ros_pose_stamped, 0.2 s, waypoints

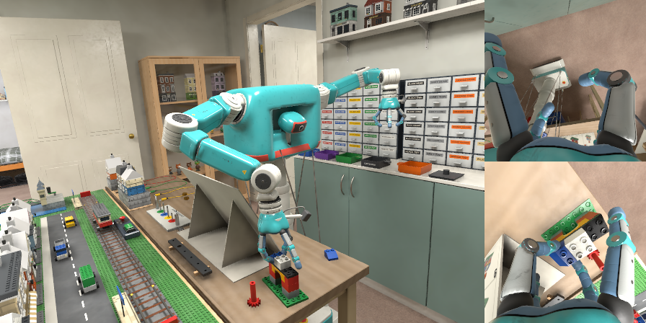R 445 -446 844, 12 -1 -99, -9 -100 -1, 25, tips 0 -19 121, 79 0 120, 0 20 121, -76 0 122. L 329 402 1083, 1 1 -100, 89 46 2, 54, tips 0 33 114, 96 0 108, 0 -34 114, -96 0 109. Base. Camera 966 -946 1269, -77 60 -22, 63 78 -8
right_pose: {position: {x: 0.4448, y: -0.4459, z: 0.8439}, orientation: {x: -0.997, y: 0.045, z: -0.060, w: 0.000}}
right_gripper: {position: 0.0253}
right_thumb: {thumb_x: 0.0000, thumb_y: -0.0186, thumb_z: 0.1209}
right_index: {index_x: 0.0794, index_y: 0.0000, index_z: 0.1204}
right_middle: {middle_x: 0.0000, middle_y: 0.0200, middle_z: 0.1208}
right_ring: {ring_x: -0.0758, ring_y: 0.0000, ring_z: 0.1217}
left_pose: {position: {x: 0.3289, y: 0.4021, z: 1.0835}, orientation: {x: 0.520, y: 0.854, z: 0.007, w: 0.004}}
left_gripper: {position: 0.0538}
left_thumb: {thumb_x: 0.0000, thumb_y: 0.0333, thumb_z: 0.1136}
left_index: {index_x: 0.0963, index_y: 0.0000, index_z: 0.1083}
left_middle: {middle_x: 0.0000, middle_y: -0.0339, middle_z: 0.1139}
left_ring: {ring_x: -0.0962, ring_y: 0.0000, ring_z: 0.1085}
base: {forward: 0.0000, left: 0.0000, turn_left: 0.000}

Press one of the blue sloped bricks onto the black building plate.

right_pose: {position: {x: 0.4440, y: -0.4458, z: 0.8377}, orientation: {x: -0.997, y: 0.044, z: -0.056, w: 0.001}}
right_gripper: {position: 0.0103}
right_thumb: {thumb_x: 0.0000, thumb_y: -0.0026, thumb_z: 0.1129}
right_index: {index_x: 0.0791, index_y: 0.0000, index_z: 0.1206}
right_middle: {middle_x: 0.0000, middle_y: -0.0049, middle_z: 0.1078}
right_ring: {ring_x: -0.0760, ring_y: 0.0000, ring_z: 0.1218}
left_pose: {position: {x: 0.3304, y: 0.4011, z: 1.0836}, orientation: {x: 0.520, y: 0.854, z: 0.007, w: 0.002}}
left_thumb: {thumb_x: 0.0000, thumb_y: 0.0332, thumb_z: 0.1136}
left_index: {index_x: 0.0959, index_y: 0.0000, index_z: 0.1085}
left_middle: {middle_x: 0.0000, middle_y: -0.0336, middle_z: 0.1138}
left_ring: {ring_x: -0.0957, ring_y: 0.0000, ring_z: 0.1093}
